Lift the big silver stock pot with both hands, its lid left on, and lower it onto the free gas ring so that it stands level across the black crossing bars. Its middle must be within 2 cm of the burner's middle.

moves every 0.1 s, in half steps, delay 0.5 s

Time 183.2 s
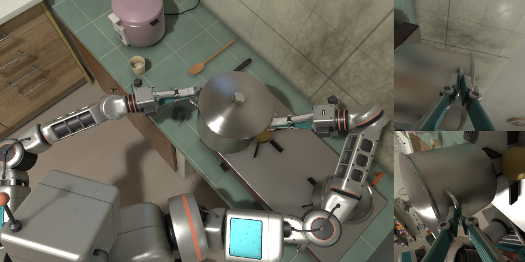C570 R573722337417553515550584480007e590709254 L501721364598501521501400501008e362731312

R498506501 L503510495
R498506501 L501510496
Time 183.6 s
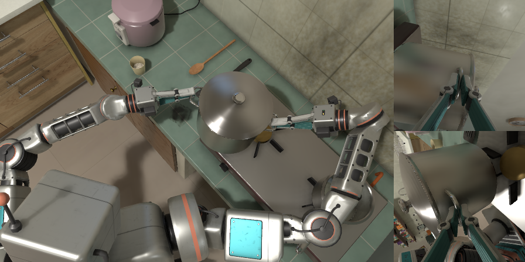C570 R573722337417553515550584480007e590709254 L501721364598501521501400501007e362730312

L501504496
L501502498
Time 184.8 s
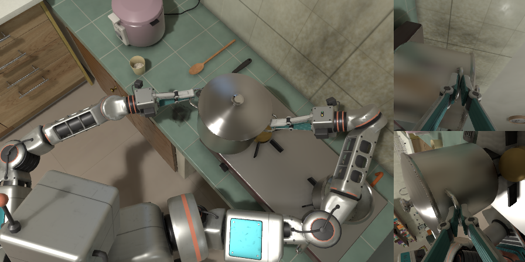C570 R573724337416552515550585481007e591710254 L500724364598501519500400500008e362735312

R516500498500502500500 L476498503
R530498496502506499500 L444496501
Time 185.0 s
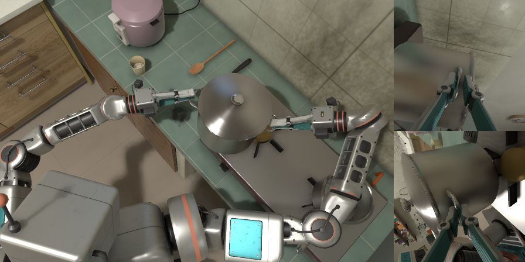C570 R573724337416552515549585481007e591710254 L500724364598500519500400500026e362735312

R543498496504510499500e499504490 L416494497
R553498496508514498500e503506487 L399492487
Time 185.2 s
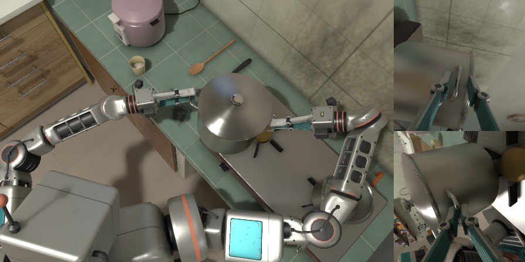C570 R573724337416552516549585481007e591710254 L500724364598500518500400500032e362735312

R559498494507514496500 L398492479
R560500493509514495500 L419492477
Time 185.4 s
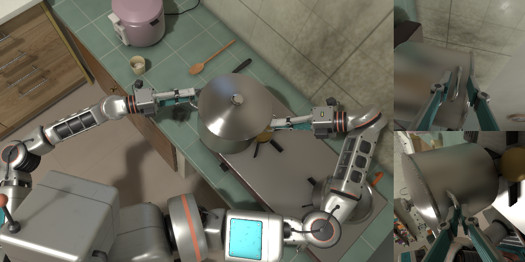C570 R573724337416552516549585481007e591710254 L500724364598500518500400500032e362736312

R559500494509514495500 L445494482
R557498494509514495500 L470496490
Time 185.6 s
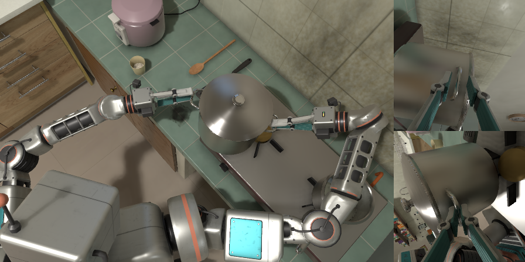C570 R574724337416552516549585481007e590710254 L497724364598500518500400500032e359736312

R559498496509514495500 L488498493
R559498494509512495500
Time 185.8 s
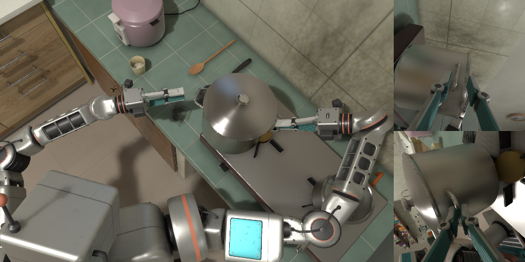C570 R578724336417552519549585480007e591710254 L489723364598500519500400500032e352735312

R559498494510512497500
R559498494510514497500
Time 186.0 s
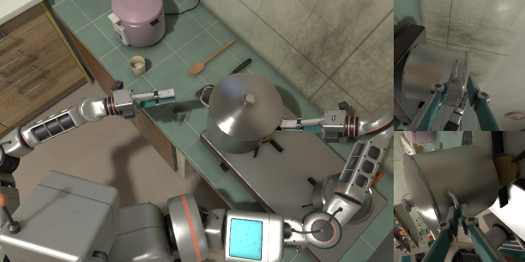C570 R583724336418552523549585480007e591710253 L482723362598500519500400500032e344735310

R559498494510514497500
R559498494509514495500
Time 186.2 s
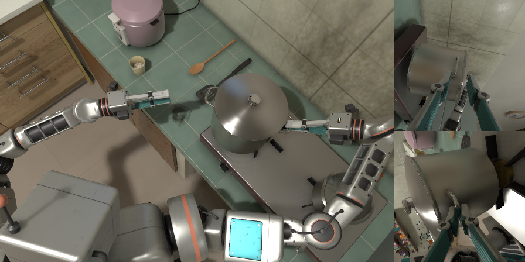C570 R587724336419553527549585480007e591710253 L479723361598500519500400500032e341735309

R557498494509512495500
R553498496507512496500
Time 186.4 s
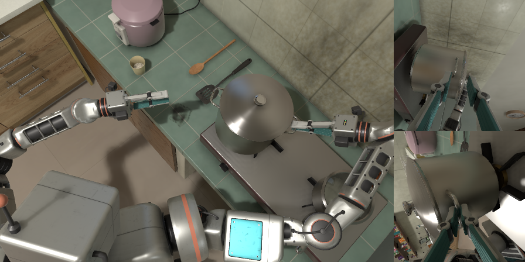C570 R591724335421553530549585480007e591710253 L478722360598500518500400500032e340735309

R549498497508512498500
R537502498
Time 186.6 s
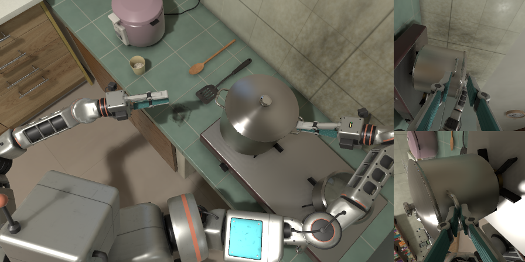C570 R596724335422553534549585480007e591710253 L478723360598500518500400500032e340735309

R524502497506506498500
R514504498
